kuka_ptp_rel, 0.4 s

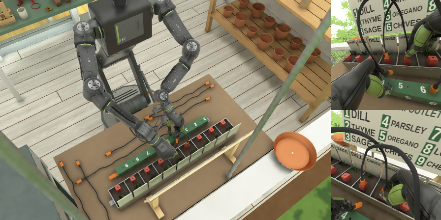R joints 81 23 -101 48 105 -29 23, 702 -120 906, 0 44 -90, 100 6 3, 0, tips 18 37 124, 16 58 125, 6 45 63, -10 42 56, -22 42 51. L joints 74 4 -102 71 27 -68 128, 611 -55 864, 31 -31 -90, -85 -52 -11, 13, tips 15 -27 124, 16 -66 126, 6 -43 77, -10 -40 66, -21 -39 59. Torso joints 443. Base. Camera 1137 -503 2206, -43 31 -85, 55 83 3

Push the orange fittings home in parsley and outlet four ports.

L: PTP_REL {A1 0.07, A2 0.04, A3 0.07, A4 0.05, A5 0.06, A6 -0.05, A7 -0.08}
L: GRIP(12.3)
L: SET_middle({middle_x 0.1, middle_y -0.9, middle_z -1.6})
